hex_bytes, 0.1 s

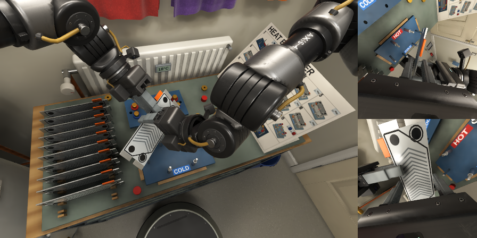R -19 414 190, -63 71 31, 64 70 -32, 75. L -24 395 239, 63 71 -32, 63 -71 -32, 22. Base. Camera 638, 10 87 48, 99 -12 0

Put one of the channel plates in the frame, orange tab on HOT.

8078B28117A28278516667CD7E873082B7E9811CC5800800800
